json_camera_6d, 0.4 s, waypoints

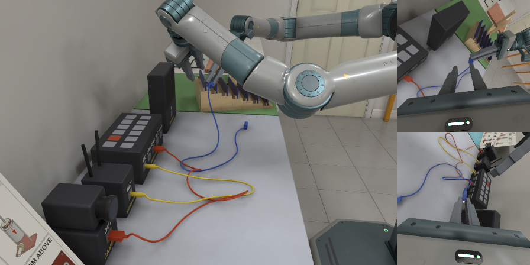R 39 -173 1126, -46 84 -27, -77 -53 -34, 11. L -10 -187 992, 16 36 92, 62 -76 19, 36. Base. Camera 533, 0 -90 -44
{"right": {"position": [0.039, -0.173, 1.126], "rotation": [0.437, -0.053, -0.898, -0.772, -0.534, -0.344], "gripper": 0.011}, "left": {"position": [-0.010, -0.187, 0.992], "rotation": [-0.771, -0.540, 0.339, 0.618, -0.763, 0.189], "gripper": 0.036}, "base": [0.000, 0.000, 0.000]}

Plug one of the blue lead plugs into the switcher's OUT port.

{"right": {"position": [0.005, -0.186, 1.089], "rotation": [0.650, -0.027, -0.759, -0.624, -0.590, -0.513], "gripper": 0.000}, "left": {"position": [0.002, -0.187, 1.016], "rotation": [-0.746, -0.557, 0.366, 0.630, -0.768, 0.114], "gripper": 0.036}, "base": [0.000, 0.000, 0.000]}
